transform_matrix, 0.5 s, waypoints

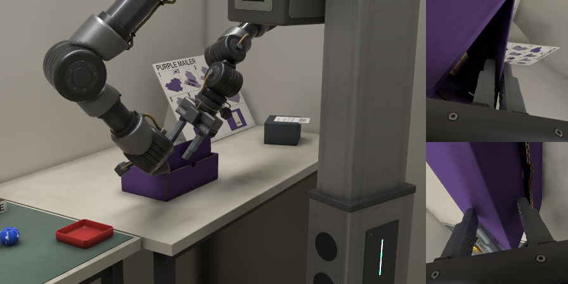R 353 153 114, 31 45 -84, -86 -26 -45, 49. L 369 212 106, 78 -54 -31, 41 7 91, 7. Base. Camera -969 1044 540, 77 -58 -25, -60 -80 0
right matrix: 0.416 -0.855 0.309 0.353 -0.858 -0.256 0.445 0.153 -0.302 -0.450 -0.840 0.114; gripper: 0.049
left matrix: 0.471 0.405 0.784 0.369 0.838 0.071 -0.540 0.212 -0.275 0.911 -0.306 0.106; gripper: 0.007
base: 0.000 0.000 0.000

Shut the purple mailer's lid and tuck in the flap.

right matrix: 0.412 -0.855 0.316 0.355 -0.860 -0.249 0.446 0.153 -0.302 -0.455 -0.838 0.113; gripper: 0.052
left matrix: 0.480 0.398 0.782 0.367 0.834 0.071 -0.548 0.211 -0.273 0.915 -0.298 0.107; gripper: 0.024
